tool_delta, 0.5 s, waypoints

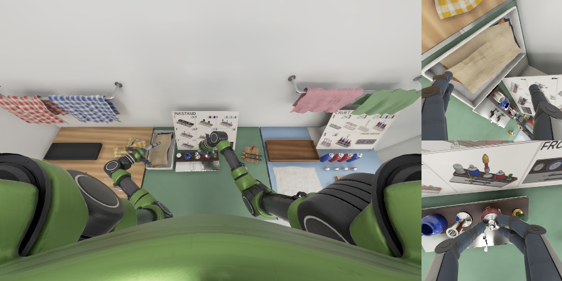R -27 884 356, 0 100 0, 100 0 0, 20, tips 0 -19 145, 12 18 147, -12 18 147. L -367 832 339, 32 83 46, 53 -56 64, 126, tips 0 75 145, 12 -74 147, -12 -74 147. Base. Head 0 63. Camera 959, 0 89 46, 100 0 0

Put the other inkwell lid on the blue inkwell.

R494510477t500499500i500500500m500500500 L500500500t500500500i500501500m500500500 B500500500
